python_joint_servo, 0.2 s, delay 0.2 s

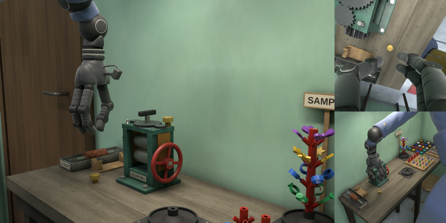R joints 133 11 -111 115 -62 36 -16, 580 89 983, -4 -2 -100, -87 -50 5, 30, tips 0 -27 177, 15 25 178, -15 25 178. Torso joints 499. Camera 226 -844 1172, 53 83 -15, 84 -54 -1
arm.servo_j([2.326, 0.200, -1.933, 2.005, -1.084, 0.628, -0.279])
arm.gripper.move(0.030)
arm.move_thumb(0.000, -0.027, 0.177)
arm.move_index(0.015, 0.025, 0.178)
arm.move_middle(-0.015, 0.025, 0.178)
torso.move(0.499)

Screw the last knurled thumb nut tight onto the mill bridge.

arm.servo_j([2.254, 0.189, -1.960, 2.030, -1.057, 0.535, -0.252])
arm.move_thumb(0.000, -0.027, 0.176)
arm.move_index(0.015, 0.026, 0.178)
